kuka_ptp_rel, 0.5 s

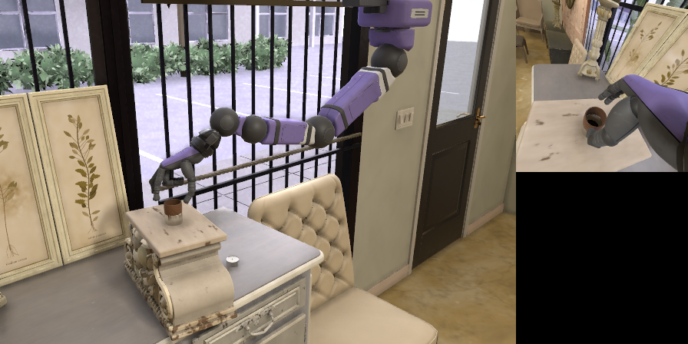R joints 4 54 55 26 -61 19, 787 -110 268, 32 21 -93, 70 -71 8, 60, tips 15 10 122, 24 85 123, 6 85 123, -8 31 78, -18 32 69. Torso joints 538. Base. Camera 1373 820 703, -65 -68 -32, -72 69 0

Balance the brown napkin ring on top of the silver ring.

PTP_REL {A1 0.23, A2 -7.93, A3 23.88, A4 6.87, A5 -12.27, A6 -12.53}
GRIP(60.4)
SET_little({little_x -0.3, little_y 0.7, little_z 1.4})
